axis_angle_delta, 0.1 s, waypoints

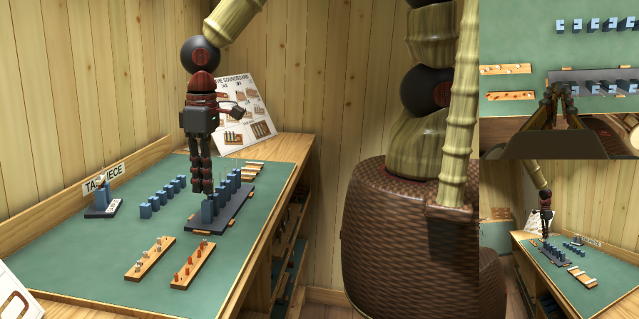R 464 266 119, 0 0 -100, 17 -99 0, 6. Camera 15 1031 444, 41 -87 -29, -90 -43 0

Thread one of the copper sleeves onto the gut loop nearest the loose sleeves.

position: 0.0 0.0 -0.8; gripper: 0.0
